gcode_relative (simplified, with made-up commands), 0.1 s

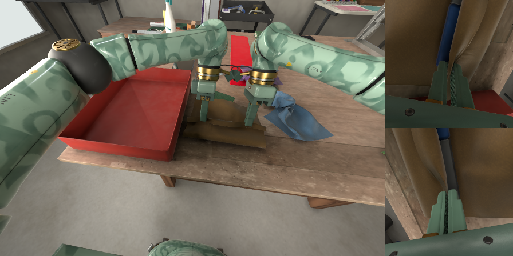R 550 -132 42, -38 0 -92, 92 0 -38, 2. L 551 15 43, -37 1 -93, -93 1 37, 7. Base. Head 8 52. Camera 249 10 364, 61 9 -79, 14 -99 0

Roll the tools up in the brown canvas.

T1 G91 G1 X0.2 Y0.0 Z0.2 A0.1 B-1.0 C0.0 S17.1
T2 G91 G1 X0.6 Y0.0 Z0.1 A-0.1 B-1.0 C0.0 S5.8
